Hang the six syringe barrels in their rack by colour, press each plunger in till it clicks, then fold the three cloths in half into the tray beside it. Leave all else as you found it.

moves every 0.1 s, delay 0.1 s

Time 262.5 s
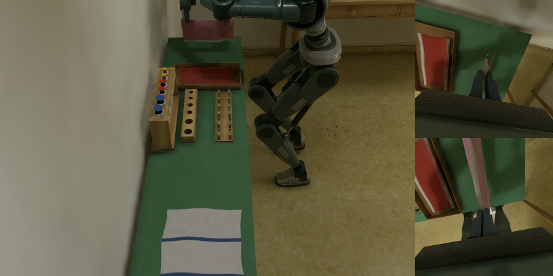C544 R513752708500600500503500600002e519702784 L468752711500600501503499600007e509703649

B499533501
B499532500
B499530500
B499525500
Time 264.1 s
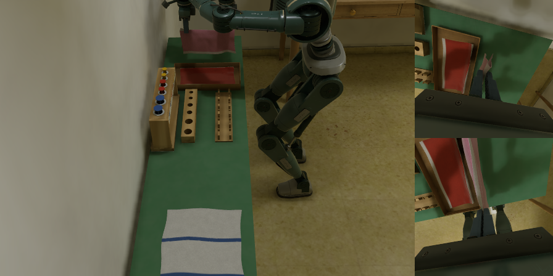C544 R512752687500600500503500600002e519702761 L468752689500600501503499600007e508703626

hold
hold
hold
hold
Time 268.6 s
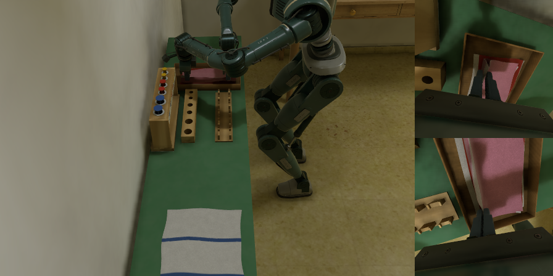C544 R512789648500598520503480598002e515719711 L468790651501598520503480598008e517725585

R500507497 L500507497
R500505498 L500505498
hold
R500501499501499500500 L500501500
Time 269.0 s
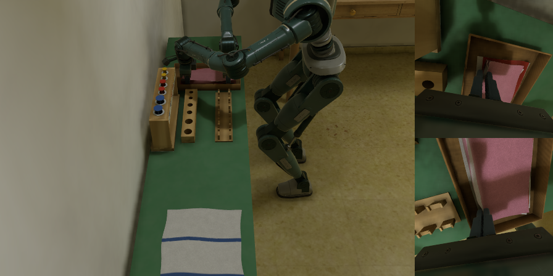C544 R512792647500598520503480598002e516721709 L467792650501598520503480598008e518727584

hold
R500500500
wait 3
R500500501
hold
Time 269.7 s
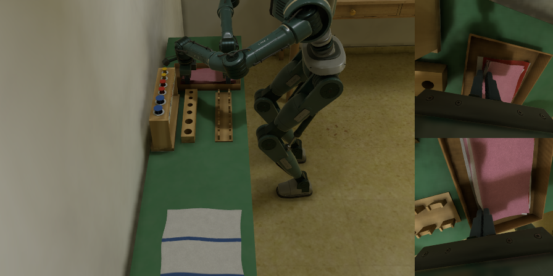C544 R512792647500598521503479598002e517721708 L467792650501598520503480598008e518727585

hold
hold
R500500500500500500517 L500500501500500500511
hold
L500500500
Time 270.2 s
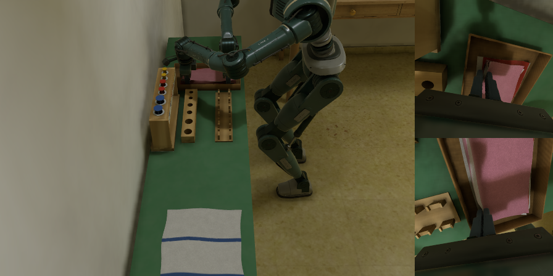C544 R512792647500598521503479598008e516721708 L467792650501598520503480598014e518727585

hold
hold
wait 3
R500497499 L500497499
R500493499 L500494499
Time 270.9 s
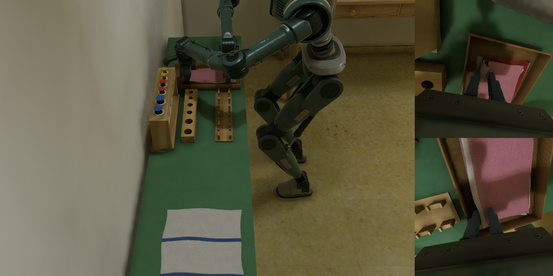C544 R512792647500598521503479598019e516721708 L467792650501598520503480598019e518727585

R500489498 L500489498
R500485497499501500500 L500485496499500500500
R501481495496500500500 L501481494497500500500
R502478495493500500507 L502479493494499500508e496484498
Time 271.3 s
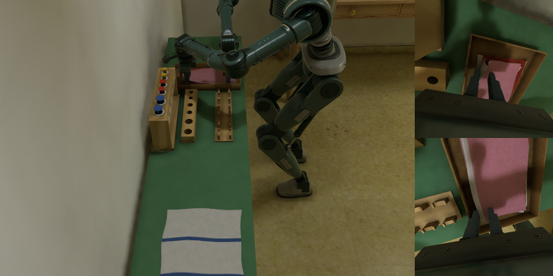C544 R512787646500598520503480598019e516718709 L468787648501598520503480598019e517724583

R503478494492500500500 L502478493492499501500
R503478494492500500511 L503477493491500501513
R503478494492500500500 L503478492491500500500
R503478495492501500508 L503478493492500500508
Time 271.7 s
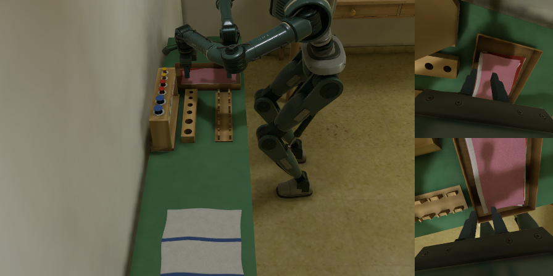C544 R513777643500600508503492600036e514714714 L469778645500600508503492600036e515717583

R504481495494501500500 L503481494494500500500
R503483496496500500503 L503483495
R502488497 L502488496499500500500
R501492499 L501492497499500500500
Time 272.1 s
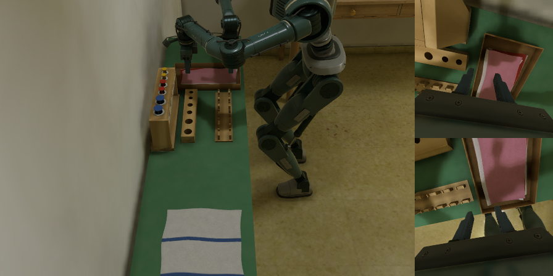C544 R515769641500600500503500600046e513712716 L470770643500600501503499600043e515713582

R501496499 L501496499
L501499500500500500503
L500500500
hold
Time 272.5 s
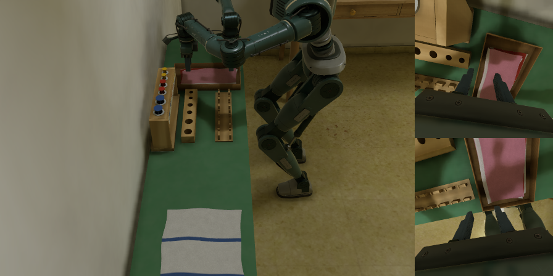C544 R515768641500600500503500600046e513711716 L471768643500600501503499600046e515713582

hold
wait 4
R501500500
hold
hold
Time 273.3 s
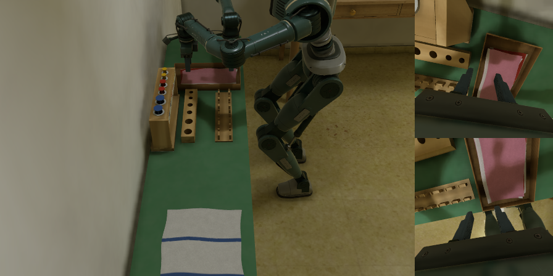C544 R515768641500600500503500600046e513711716 L470768643500600501503499600046e515713582

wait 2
B500501500
B500503500
B500506500
B500508500
B500509500
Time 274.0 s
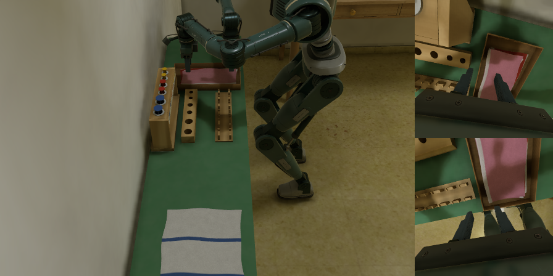C544 R515768640501600500503500600046e513711715 L470768641500600501503499600046e515713581

B500511500
B500513500
B500515500
B500516500
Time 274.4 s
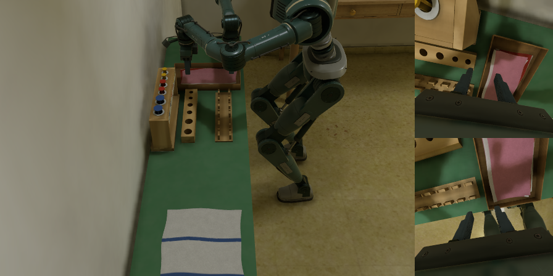C544 R515768634501600500503500600046e513711709 L470768636500600501503499600046e515713575

B500518500
B500520500
B500522500
B500523500
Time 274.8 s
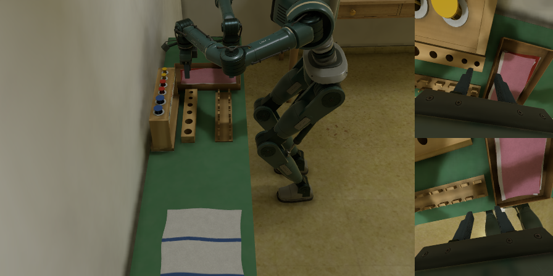C544 R515768626500600500503500600046e512711700 L470768628500600501503499600046e514713566

B500525500
B500526500
B500528500
B500529500
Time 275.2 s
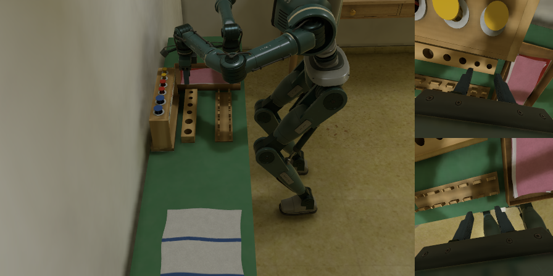C544 R514768617500600500503500600046e512711692 L470768619500600501503499600046e514713558

B500531500
B499532500
B499533500
B500534500
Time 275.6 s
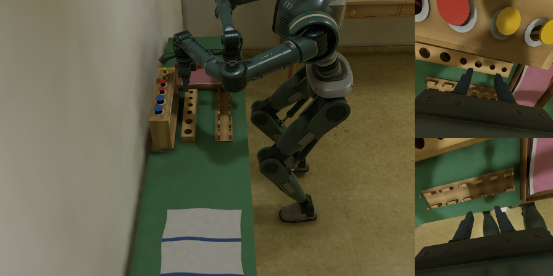C544 R514768604501600500503500600046e512711679 L469768606500600501503499600046e514713546

B500535501
B500536501
B500537500
B500538500
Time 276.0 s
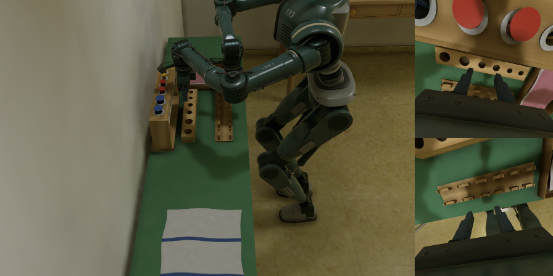C544 R514768589501600500503500600046e511711665 L469768591500600501503499600046e514713531

B500539500
B500540500
B500541500
B500541500
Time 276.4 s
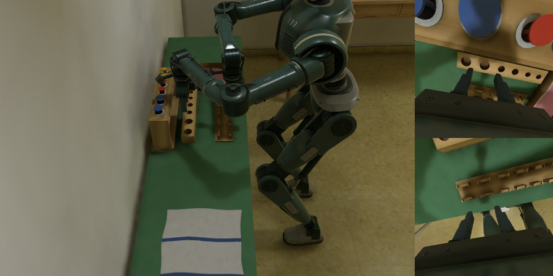C544 R513768571500600500503500600046e511711644 L468768572500600501503499600046e513713510

B500541500
B500541500
B500542500
B500542500
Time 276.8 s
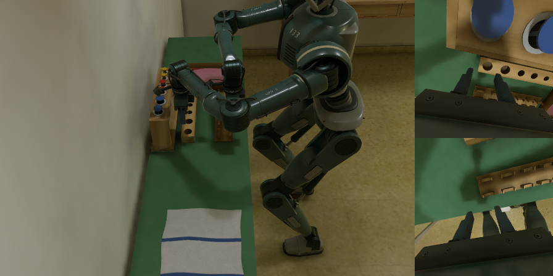C544 R512768553501600500503500600046e510711626 L468768555500600501503499600046e512713492

B499542500
B499542500
R500500500 B500542500
B500541500
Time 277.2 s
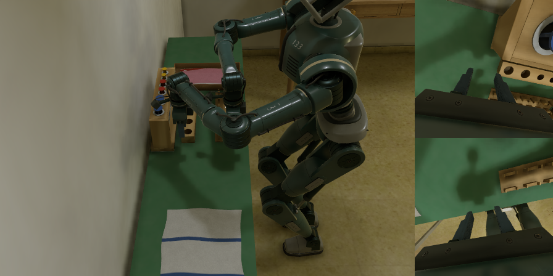C544 R512768538500600500503500600046e510711613 L467768539500600501503499600046e512713479

B500542501
B500541501
B500541500
B500540500
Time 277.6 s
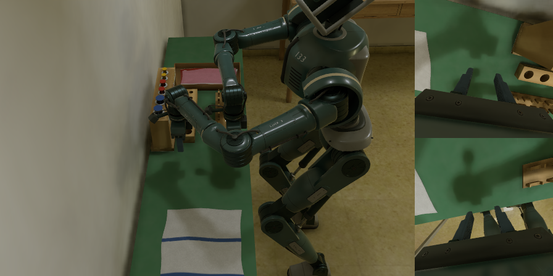C544 R511768520500600500503500600046e509711595 L467768521500600501503499600046e512713461

B500540500
B500539500
B500538500
B500538500
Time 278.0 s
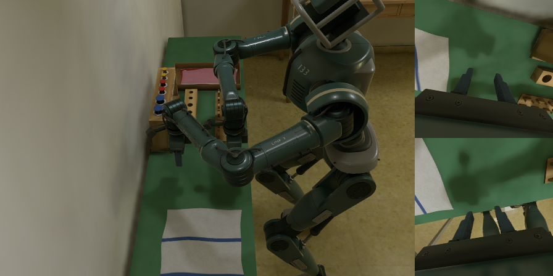C544 R511768501501600500503500600046e508711574 L466768502500600501503499600046e511713440

B500537500
B500536500
B500534500
B500533500
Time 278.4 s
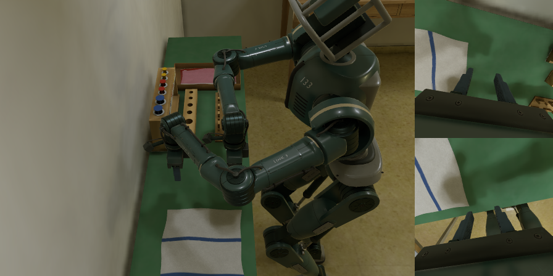C544 R510768485501600500503500600046e508711559 L466768487500600501503499600046e510713425

B499533500
B499532500
B500530500
B500528500
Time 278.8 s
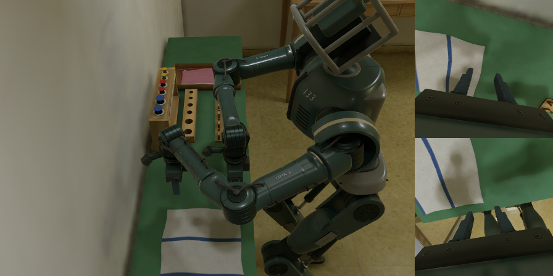C544 R510768473500600500503500600046e508711548 L466768475500600501503499600046e510713414

B500527500
B500526500
B500524500
B500522500
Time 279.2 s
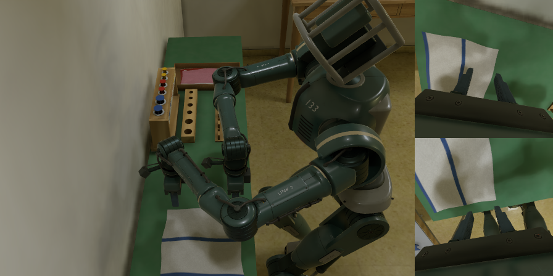C544 R510768462500600500503500600046e507711537 L465768463500600501503499600046e510713403

B500521500
B500519501
B500517501
B500515500
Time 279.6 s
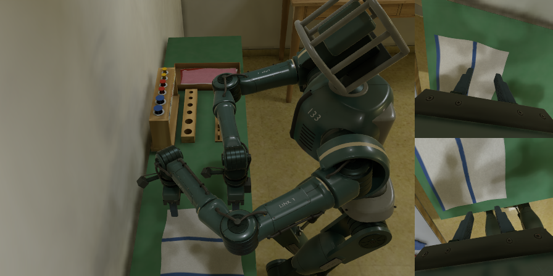C544 R510768452501600500503500600046e507711526 L465768453500600501503499600046e510713392

B500514499
B500512500
B500510500
B500508500
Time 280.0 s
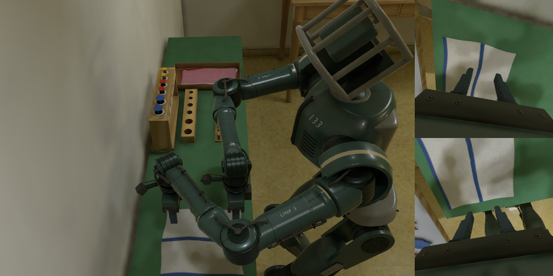C544 R509768447500600500503500600046e507711522 L465768448500600501503499600046e509713388

B500507500
B500505500
hold
hold
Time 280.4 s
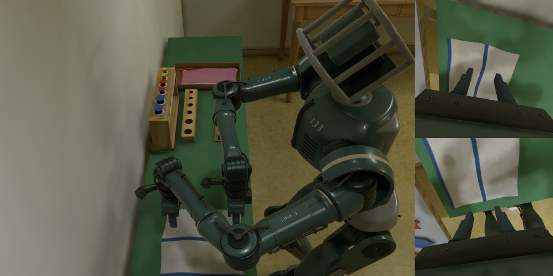C544 R509768443500600500503500600046e507711519 L465768445500600501503499600046e509713385

hold
hold
hold
R499503500 L499503500
R498507500 L499507500
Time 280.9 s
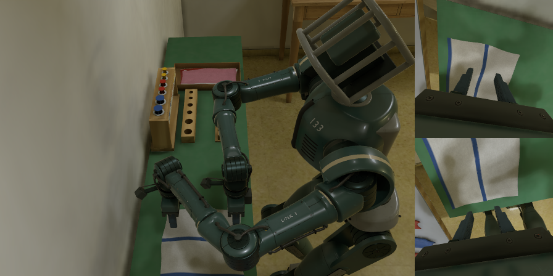C544 R509768444500600500503500600046e507711519 L465768445500600501503499600046e509713385

R497513500 L498513500
R497517499 L496517500
R496520499 L495520500
R495521499 L496521500
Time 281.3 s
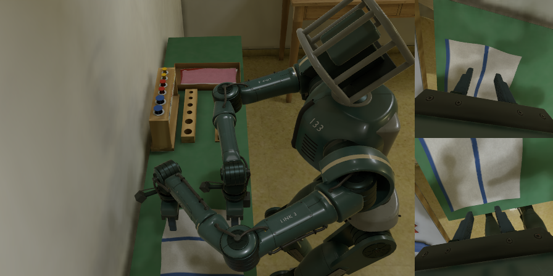C544 R508774443501600500503500600046e508715518 L463774445500600501503499600046e509716386

R495522500501500500500 L496522500
R495522500 L496522499501501500500
R496522500 L496522499
R496522500 L496521500
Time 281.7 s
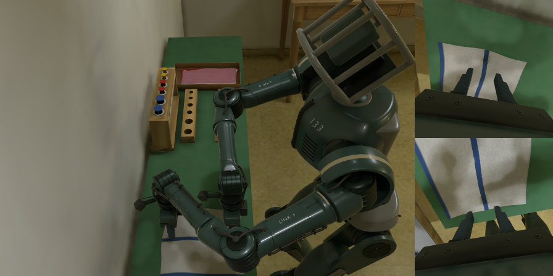C544 R506783443501600501503499600046e509719517 L462784445500600501503499600046e510721388

R497522500 L497521501
R498521500 L498520500
R499518499 L499518499
R499514499 L499514500
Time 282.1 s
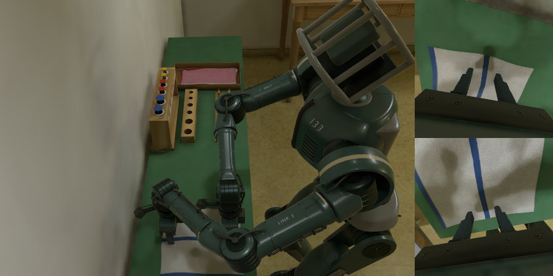C544 R505792443501600501503499600046e510723516 L461792445500600501503499600046e510725390

R499510500 L499511501
R500507500 L500507500
L500503499
R500501500 L500501500
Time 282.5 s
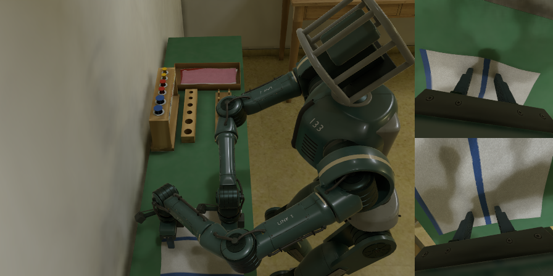C544 R505796443500600501503499600046e511725516 L460796445500600501503499600046e511726391

hold
hold
hold
R500501500 L500501500
R500502500 L500502500
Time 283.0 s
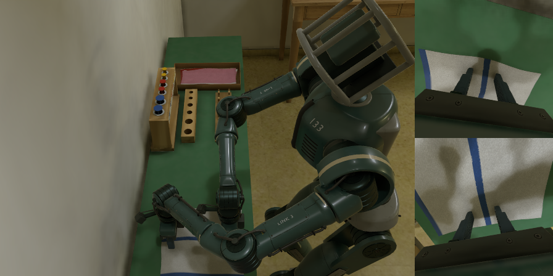C544 R505796443500600501503499600046e511725516 L460797445500600501503499600046e511726391

R500503500 L500503500
R500503500 L500504500
R500504500 L500504500500500500497
R500504500501501500500 L500504500500500500509
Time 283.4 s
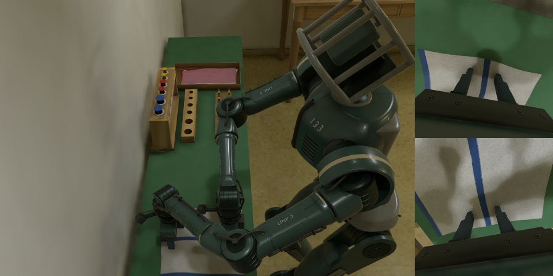C544 R504797443500600501503499600046e511725516 L460797445500600501503499600046e511727391

hold
R500503500500500500500
hold
hold
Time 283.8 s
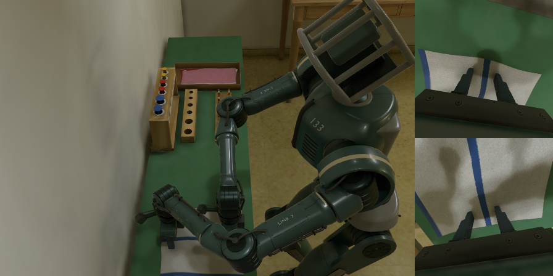C544 R504797443500600501503499600046e511725516 L460797445500600501503499600045e511727391

hold
L500503499
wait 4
L500504500
hold
R500502500500500500495 L500504499500500499496
R500503500
L500503500
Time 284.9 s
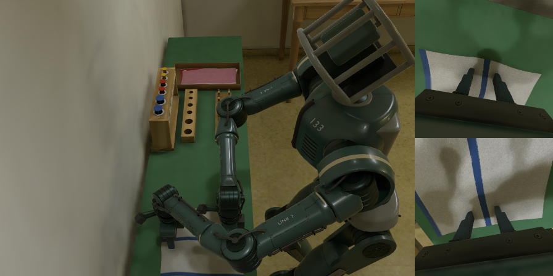C544 R505797443500600501503499600041e511725516 L460797445500600501503499600042e511727391

R500503500
R500503500500500499497 L500503500501500500496
L500504500
L500504500500500500500
